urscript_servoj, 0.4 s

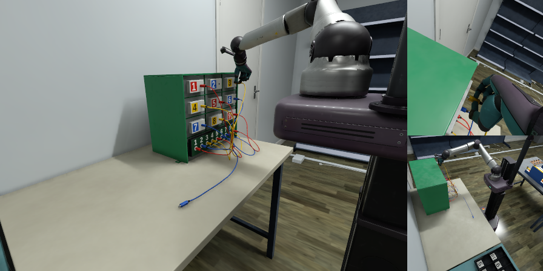R joints 70 64 68 75 80 -67 -77, 573 -443 349, 25 -3 -97, 0 -100 4, 1, tips 17 35 106, 19 56 108, 7 45 63, -10 43 56, -22 42 51. Torso joints 865. Base. Camera -9 576 418, 61 -73 -31, -77 -63 -3
servoj([1.2235, 1.1104, 1.1807, 1.3003, 1.4007, -1.1630, -1.3372])
rq_move(253)
set_thumb([0.017, 0.035, 0.106])
set_index([0.019, 0.056, 0.108])
set_middle([0.007, 0.045, 0.063])
set_ring([-0.010, 0.043, 0.056])
set_little([-0.022, 0.042, 0.051])
set_torso([0.865])
set_base([0.000, 0.000, 0.0000])

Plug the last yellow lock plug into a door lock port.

servoj([1.2434, 1.0986, 1.1859, 1.3246, 1.4046, -1.1574, -1.3344])
rq_move(255)
set_thumb([0.021, 0.050, 0.098])
set_index([0.022, 0.041, 0.098])
set_little([-0.021, 0.041, 0.051])
set_base([0.000, 0.000, 0.0002])
